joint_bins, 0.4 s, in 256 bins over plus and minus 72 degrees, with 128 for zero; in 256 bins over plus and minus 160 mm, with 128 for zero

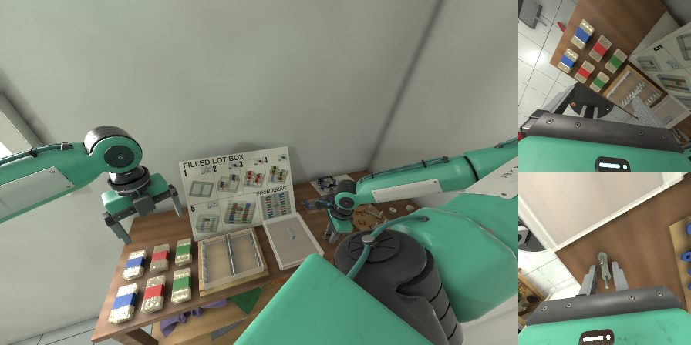R joints 51 119 -90 135 79 -53 -27, 217 -529 18, 0 1 -100, 72 -69 0, 28. L joints 99 11 -84 98 99 -96 88, 497 -65 235, 0 0 -100, 0 -100 0, 110. Torso joints 541. Base. Camera 117 -63 588, 59 -56 -58, -69 -73 0

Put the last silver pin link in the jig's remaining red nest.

128 127 127 128 127 129 129 64 128 128 128 128 128 128 128 255 128 128 128 128
